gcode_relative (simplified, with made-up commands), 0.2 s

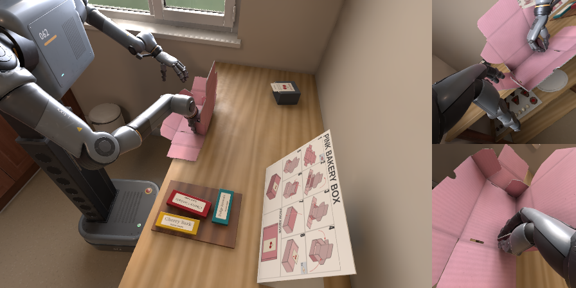R 484 107 868, 0 -9 -100, 43 90 -9, 0, tips 14 36 123, 24 50 122, 6 50 124, -13 51 121. L 348 370 960, 20 -8 -98, -94 26 -22, 96, tips 17 13 122, 29 -106 123, 6 -107 124, -18 -107 121. Base. Camera 587 -649 1605, 0 67 -74, 100 4 3

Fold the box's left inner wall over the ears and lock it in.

T2 G91 G1 X-26.8 Y-20.5 Z-16.1 A-1.8 B-6.0 C-5.2 S96.0
